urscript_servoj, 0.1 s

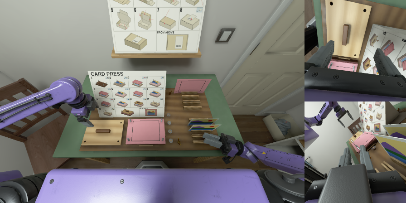R joints 39 95 78 113 40 -81 -108, 274 -266 130, 29 95 6, 85 -23 -48, 24. L joints 100 83 73 132 -62 -102 -10, 374 299 177, 0 0 -100, 100 0 0, 94. Torso joints 821. Base. Head 0 57. Camera 120 0 703, 54 0 -84, 0 -100 0
servoj([0.6743, 1.6655, 1.3558, 1.9700, 0.7010, -1.4206, -1.8788]) # right
rq_move(190) # right
servoj([1.7496, 1.4499, 1.2819, 2.3025, -1.0756, -1.7777, -0.1689]) # left
rq_move(0) # left
set_torso([0.821])
set_base([0.000, 0.000, 0.0000])
set_head([0.0009, 1.0000])

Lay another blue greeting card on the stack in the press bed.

servoj([0.7516, 1.6928, 1.4168, 1.7600, 0.5467, -1.5982, -1.7542]) # right
set_base([0.000, 0.000, 0.0001])
